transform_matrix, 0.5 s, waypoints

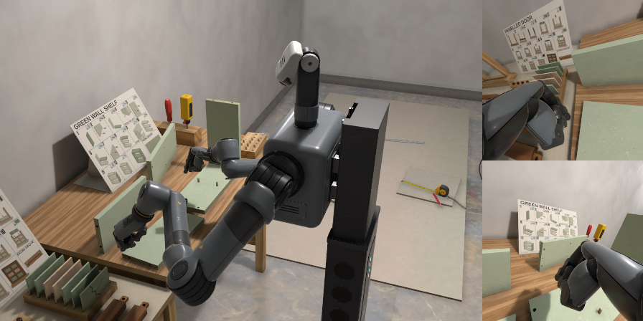R 521 -186 140, 49 16 -86, 67 -70 25, 0, tips 24 43 81, 23 47 124, 6 44 75, -13 40 67. L 515 203 89, -2 -21 -98, -83 -55 13, 0, tips 23 -44 81, 23 -47 124, 6 -44 75, -13 -40 67. Base. Camera -290 1268 1092, 34 -81 -48, -93 -38 -1
right matrix: 0.557 0.672 0.488 0.521 0.700 -0.696 0.159 -0.186 0.447 0.253 -0.858 0.140; gripper: 0.000; thumb: 0.024 0.043 0.081; index: 0.023 0.047 0.124; middle: 0.006 0.044 0.075; ring: -0.013 0.040 0.067
left matrix: 0.562 -0.827 -0.019 0.515 -0.811 -0.546 -0.209 0.203 0.162 0.133 -0.978 0.089; gripper: 0.000; thumb: 0.023 -0.044 0.081; index: 0.023 -0.047 0.124; middle: 0.006 -0.044 0.075; ring: -0.013 -0.040 0.067
base: 0.000 0.000 0.000

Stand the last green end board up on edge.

right matrix: 0.560 0.674 0.482 0.525 0.701 -0.695 0.157 -0.185 0.441 0.250 -0.862 0.138; thumb: 0.024 0.043 0.080; index: 0.023 0.047 0.123; middle: 0.006 0.044 0.076
left matrix: 0.563 -0.826 -0.023 0.517 -0.811 -0.546 -0.210 0.204 0.161 0.137 -0.977 0.087; index: 0.024 -0.047 0.124; ring: -0.013 -0.040 0.066
base: -0.018 0.000 -0.014
